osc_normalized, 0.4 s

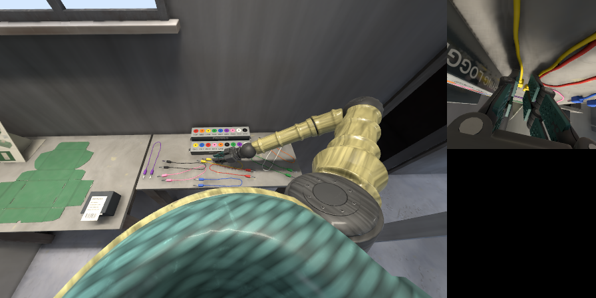R 567 -255 33, 53 59 -61, -75 67 0, 17. Base. Head -30 54. Camera 113 -38 840, 50 -29 -81, -51 -86 0

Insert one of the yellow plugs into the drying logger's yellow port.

[0.025, 0.025, 0.139, 0.031, -0.033, -0.028, 0.68, 0.000, 0.000, 0.000, 0.000, 0.000]
